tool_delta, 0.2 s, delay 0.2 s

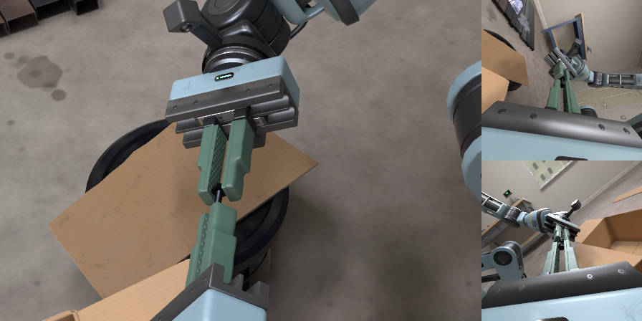R -12 523 416, -10 -1 -99, -91 39 9, 11. L -15 523 375, 10 1 99, 49 -87 -5, 8. Camera 889, 1 76 65, 100 -1 0

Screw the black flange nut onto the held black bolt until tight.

R501500500501500610489 L500500500500500500492
